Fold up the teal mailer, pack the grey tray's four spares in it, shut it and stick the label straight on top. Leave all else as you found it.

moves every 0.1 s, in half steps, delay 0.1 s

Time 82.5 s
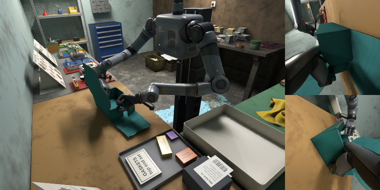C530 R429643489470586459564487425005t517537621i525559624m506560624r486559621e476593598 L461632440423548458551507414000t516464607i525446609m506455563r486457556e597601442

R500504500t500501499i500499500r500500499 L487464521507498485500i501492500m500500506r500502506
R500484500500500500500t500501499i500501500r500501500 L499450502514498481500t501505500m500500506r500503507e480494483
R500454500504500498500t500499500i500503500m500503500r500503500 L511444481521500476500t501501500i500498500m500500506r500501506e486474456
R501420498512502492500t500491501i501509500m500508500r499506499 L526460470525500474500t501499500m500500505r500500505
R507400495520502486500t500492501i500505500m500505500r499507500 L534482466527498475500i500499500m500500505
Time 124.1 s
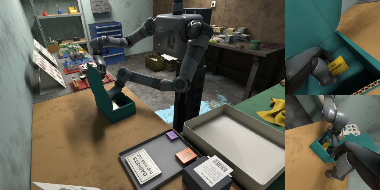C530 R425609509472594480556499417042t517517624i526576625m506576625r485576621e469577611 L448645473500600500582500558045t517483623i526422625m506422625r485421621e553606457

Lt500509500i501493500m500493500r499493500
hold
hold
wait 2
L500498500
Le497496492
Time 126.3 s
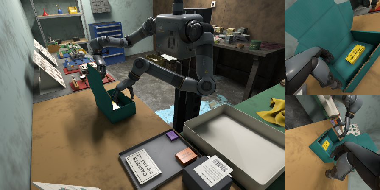C530 R425609509472594480556499417042t517517624i526576625m506576625r485576621e469577611 L471621452498600501596502530074t516499624i528408625m506408625r483408621e582601438

L575502432502530501500t501507500i501493500m500493500r499493500
L574502437502532501500t501503500i500497500m500497500r500497500
L566502449502534501500t501506499i501494500m500494500r499493500
L558506458500536500500t500503500i500498500m500497500r500497500
L549508465500536500500t500506499i501495499m500494500r499494499
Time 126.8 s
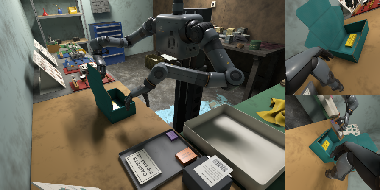C530 R425609509472594480556499417042t517517624i526576625m506576625r485576621e469577611 L492621434497600502600503500088t517506624i528401625m506401625r483401622e607587431

L545508470502536501500t500502500i500499500m500498500r500499499
L541508474502536501500t500505498i501494498m500494499r499494499
L537508479502536501500t500502499i500497499m500497499r500497500
L534508482502536501500t500508497i501494497m500493498r499493498
L533510484502536501500t500504499i500497499m500497499r500497499
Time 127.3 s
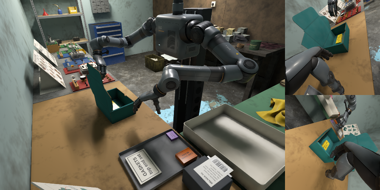C530 R425609509472594480556499417042t517517624i526576625m506576625r485576621e469577611 L504623425496600504594505466096t517512622i529395624m506394624r482394621e616576427

L533510486502536501500t500507496i501491495m500493496r499494496
L530510487500536503500t500500499i500497498m500499499r500499499
L529510488499536502500t500506496i501490494m500494496r499494496
L529510488500536500500t500506497i501491494m500493496r499493496
L530510487502536501500t500509496i501491494m500493495r499493495
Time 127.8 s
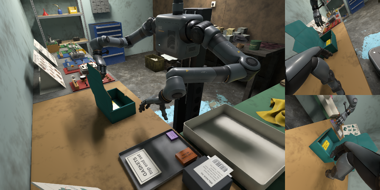C530 R425609509472594480556499417042t517517624i526576625m506576625r485576621e469577611 L514626421495600506575508434096t517519619i529391622m506387621r481388618e616573426

L529510488502536501500t500504498i501495496m500496498r500497498
L530514489502536501500t500505497i500497496m500496497r500496497
L529522488500534500500i501493494
L522540490500526500500i501495495
L514552496500516500500
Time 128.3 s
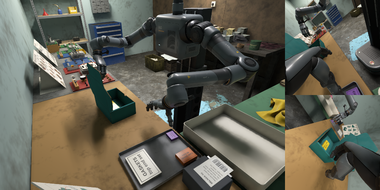C530 R425609509472594480556499417042t517517624i526576625m506576625r485576621e469577611 L522630417496600508548509413096t517526616i530383617m506379615r481379612e613574424

L507536498
Lt500502499
L500500500
hold
L500502500
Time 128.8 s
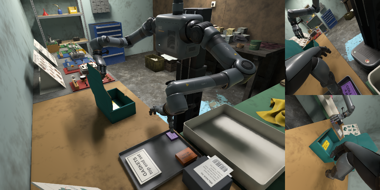C530 R425609509472594480556499417042t517517624i526576625m506576625r485576621e469577611 L524637417496600509542509410096t516529614i531379614m506378615r480378611e611576425

L500516503
L503530505500502500500
L505534507
L505534507
L502528504
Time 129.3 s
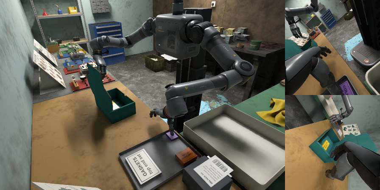C530 R425609509472594480556499417042t517517624i526576625m506576625r485576621e469577611 L524643418497600509541509409096t516529614i531379614m506378615r480378611e611578425

L503524503
L502518501504500501500
L503510497
L509510487t501497502
L514510475
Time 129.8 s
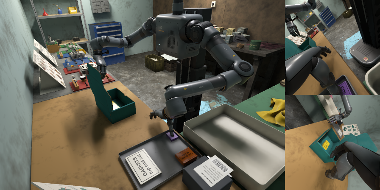C530 R425609510472594480556499417042t517517624i526576625m506576625r485576621e469577611 L524645418497600506541506409096t516531613i531379614m506378615r480378611e611579426

L516510472
L515510473
L510510482
Lt502496503
hold
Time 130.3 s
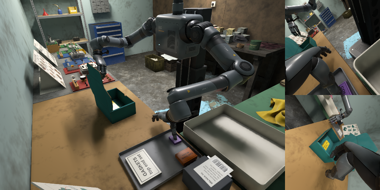C530 R425609509472594480555499417042t517517624i526576625m506576625r485576621e469577611 L527645412497600506541507409096t516531613i531379614m506378615r480378611e610578425

Lt502495503
hold
Lt501496502i500502501m500501501r500501501
L504504498t500495503m500501500r500503503
L504498495t500494504i500503502r501506504
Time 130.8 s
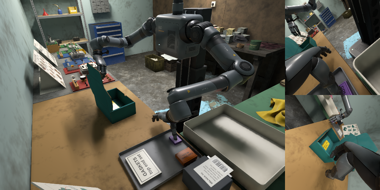C530 R425609509472594480556499417042t517517624i526576625m506576625r485576621e469577611 L527645412497600506541507409096t517531613i531379614m506378615r480378611e610578425

L505498491t500491505i500504502m500502500
L508498488503500500500i500504502m500502501
L509500487t500493503i500503501r500501501
L509502484500498500500r500501501
L507502482t501496502i500502501m500501501r500501501
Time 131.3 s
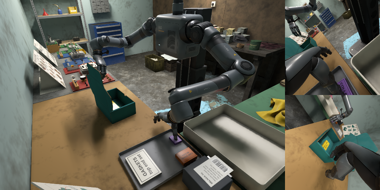C530 R425609509472594480556499417042t517517624i526576625m506576625r485576621e469577611 L529643410497600507541507409096t516523617i530384617m506381616r481384615e611577425

L509500481500498500500m500501501r500502501
L507498482t501497501i500502501m500502501
L507500482500500500500i500501501m500501501
L507498482498500499500t500498501
L509498484i500501501m500501501r500501501
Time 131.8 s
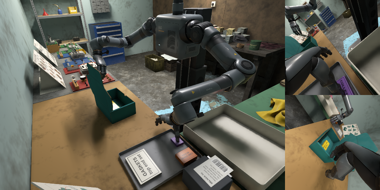C530 R425609509472594480556499417042t517517624i526576625m506576625r485576621e469577611 L530643406497600505542506409096t516519619i530386618m506382617r481386617e611576424

L507498485498498499500t500497501i500502501m500502501r500502501
L507498485t500492502i500507504m500507504r500504502
L509498484498500499500t500492502r501506504
L506496484497500497500t500495501
L506496484t500503500i500498500m500500501r500501501
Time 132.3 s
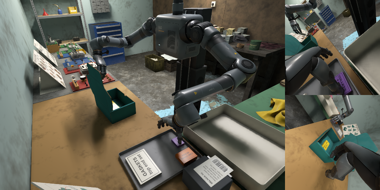C530 R425609509472594480556499417042t517517624i526576625m506576625r485576621e469577611 L533642401498600504543504410096t516512621i529392621m506388621r482389619e611575424

L507498485498500499500t500499501i500502502m500504503r500505501
L509498484497500500500t500495502i499508503m500510503r501510500
L507498485496498499500t500491502i499512503m500511503r501512500
L505512491t500493501i499510501m500510501r501512500
L501526496t500490500i499509500m500511500r501512500
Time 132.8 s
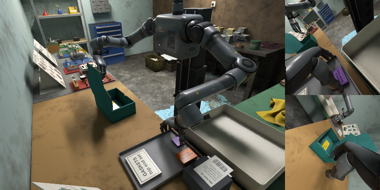C530 R425609509472594480556499417042t517517624i526576625m506576625r485576621e469577611 L535642396500600501543501410092t517507623i528400625m506397624r483401621e610574423

L500524500t500489500i499511500m500512500r501506500
R500500500 L500510500t500503500i500505500m500511500r500505500
Li500504500m500505500r500503500
Li500504500m500506500r500505500
Lm500505500r500505500
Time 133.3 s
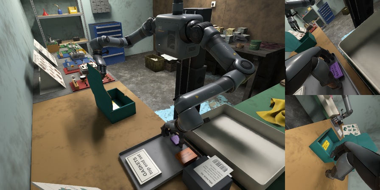C530 R425609509472594480556499417042t517517624i526576625m506576625r485576621e469577611 L535646396500600501544501410074t516502624i527411625m506412625r484412621e609575423

Li500504500m500505500r500505500
Li500504500m500505500r500505500
Li500504500m500504500
Lt500499500i500501500m500501500
Lt500493501i500502500m500501500
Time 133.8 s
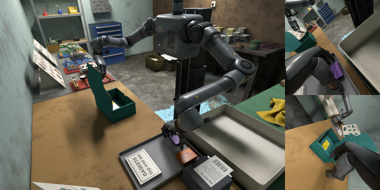C530 R425609509472594480556499417042t517517624i526576625m506576625r485576621e469577611 L535646396500600501544501410071t516505624i527417625m506418624r484419621e609575423

Lt500488502i500505500m500502500
Lt500487501i500506499
Li500506499m500503499
Lt501493500i500504500m500503500
Lt501498499r501506500
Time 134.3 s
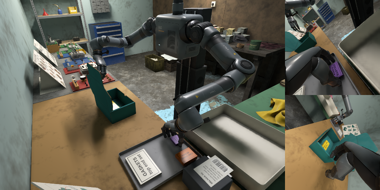C530 R425609509472594480556499417042t517517624i526576625m506576625r485576621e469577611 L535646396500600501544501410057t516495625i526423624m506420624r484420621e609575423

Lt501495499i500503500m500503500r501507500
Lt500494499i500504499m500504499
Lt500491499i500506499m500506499
L500490500t500491499i499508499m500507500r501507500
L497460500t501490499i499508499m500507500r501508500
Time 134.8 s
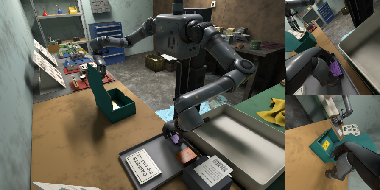C530 R425609509472594480556499417042t517517624i526576625m506576625r485576621e469577611 L535646396500600500544500410048t517490624i526427624m506425624r485426621e609575423

L490438505500494500500t501489499i499508499m500507499r501507500
L477438520500482500500t501488499i499508499r500504500
L465450531500470500500m500506499
L456466536502464501500e519490506
L453480536502462501500
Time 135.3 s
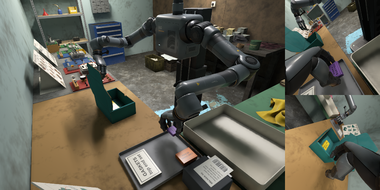C530 R425609509472594480556499417042t517517624i526576625m506576625r485576621e469577611 L530632399500600500555500416045t517490624i526429625m506428625r486435621e614571423

L453484536500462500500
L453484539500462500500
L455484540502462501500
L453484539502462501500
L453484539500462500500
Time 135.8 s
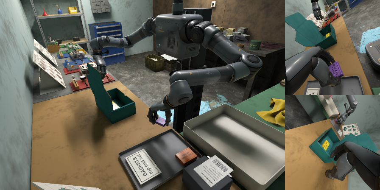C530 R425609509472594480556499417042t517517624i526576625m506576625r485576621e469577611 L517628410500600501581500441045t517490624i526429625m506428625r486435621e617571425

L453484539500462500500
L453486539500462500500
L452486540500462500500
L448486542499462502500
L446488543499462502500
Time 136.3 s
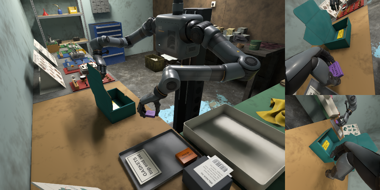C530 R425609509472594480556499417042t517517624i526576625m506576625r485576621e469577611 L504623421501600501596499474045t517490624i526429625m506428625r486435621e615573425

L447490546500460500500
L444492546502460501500
L441494550502462501500
L438496553500462500500
L436496556499462502500
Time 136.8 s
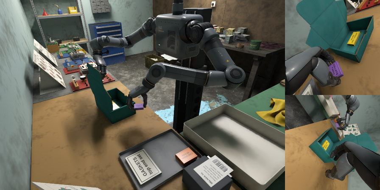C530 R425609509472594481555499417042t517517624i526576625m506576625r485576621e469577611 L489621433500600501600499510045t517490624i526429625m506428625r486435621e602586427

L433498556499462502500
L433500556500462500500
L433498559500462500500
L433498559500462500500
L445498548500468500500
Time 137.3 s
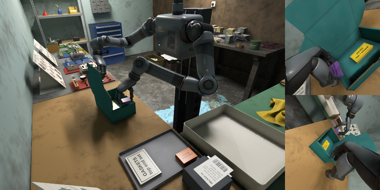C530 R425609509472594481555499417042t517517624i526576625m506576625r485576621e469577611 L471620449500600501589499545045t517490624i526429625m506428625r486435621e576599435

L472500526
L493500508499496502500
hold
hold
hold
